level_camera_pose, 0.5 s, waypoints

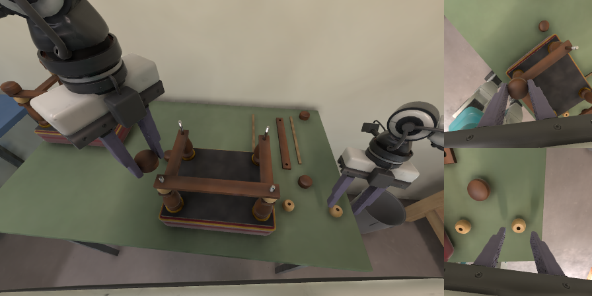R 328 484 183, -8 97 -24, 95 0 -31, 52. L -138 279 189, 0 100 1, 58 0 82, 40. Base. Camera 540, 0 79 62, 100 0 0
R582621296492597476595500469052 L465570297500600501558500582040 B500500500

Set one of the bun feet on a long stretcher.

R582625296 L468572295498600502558500582031
